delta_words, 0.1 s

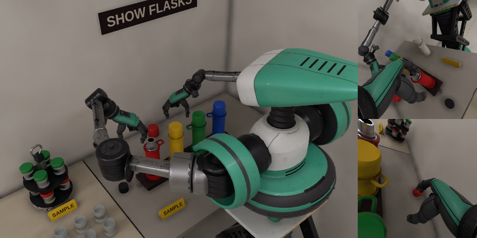R -40 946 1302, 0 100 0, -100 0 5, 76, tips 15 1 124, 24 92 126, 7 92 125, -10 40 66, -22 39 59. L -207 860 1023, 1 100 -2, -99 0 -16, 58, tips 15 -10 124, 24 -83 125, 7 -83 125, -10 -40 66, -22 -39 60. Base. Camera 1116, -2 60 80, 100 3 0

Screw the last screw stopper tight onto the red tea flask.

R right 0 open 1t500500500i500500500m500500500r500499499l500500500 L right 0 open 1t500500500i500500500m500500500r500500500l500500500 B500501506
